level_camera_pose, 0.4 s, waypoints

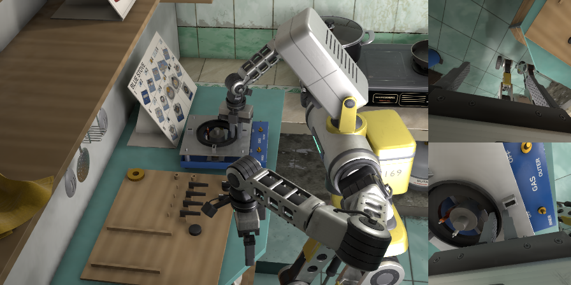R 19 1247 1672, -2 100 0, 95 2 -31, 14. L 25 1017 947, 0 100 0, -11 0 99, 110. Base. Camera 1338, -3 61 79, 100 5 0
R505812668498600500595502469014 L506754487500600500489500599110 B500500500

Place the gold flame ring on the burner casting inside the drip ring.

R497802666492600505599509486051
